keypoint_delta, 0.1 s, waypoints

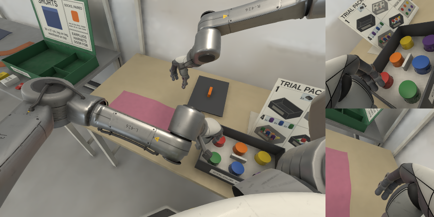R 72 439 519, 1 100 -1, -46 2 89, 50, tips 13 18 134, 25 84 135, 7 84 135, -10 43 71. L 163 519 261, 1 100 0, -85 1 -52, 50, tips 13 -17 134, 26 -84 135, 7 -83 136, -11 -43 70. Base. Head -20 50. Camera 657, 0 77 64, 100 0 0

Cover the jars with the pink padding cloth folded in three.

R449545523500501508494500494t500500500i500500500m500499500r500500500 L448503522506499483490500517t500500500i500500500m500500500r500500500 B500500501 E505498
